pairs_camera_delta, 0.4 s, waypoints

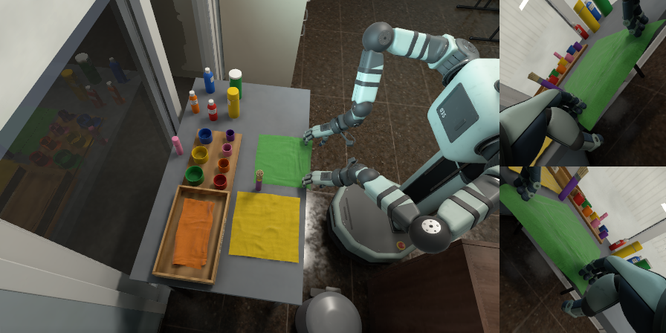R 272 -98 1185, -15 48 86, -99 -10 -12, 51, tips 13 7 105, 18 71 105, 3 72 105, -11 72 102. L 250 68 1089, -15 45 88, 96 27 2, 51, tips 12 -7 104, 18 -71 105, 4 -71 105, -10 -71 103. Base. Camera 971, 1 -50 -87

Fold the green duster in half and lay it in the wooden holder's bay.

R: position x=-4 y=+5 z=+8 rotation rx=+0.8 ry=-15.4 rz=+8.4 grip=+1 thumb thumb_x=+0 thumb_y=-1 thumb_z=+0 index index_x=+0 index_y=+0 index_z=+0 middle middle_x=+0 middle_y=+1 middle_z=-1 ring ring_x=+0 ring_y=+0 ring_z=+0 | L: position x=-2 y=+5 z=+7 rotation rx=+4.0 ry=-15.2 rz=+8.3 grip=+1 thumb thumb_x=+0 thumb_y=-1 thumb_z=+0 index index_x=+0 index_y=+1 index_z=+0 middle middle_x=+0 middle_y=-1 middle_z=+0 ring ring_x=+0 ring_y=+0 ring_z=+0 | base forward=+0 left=+0 turn_left=+0.0
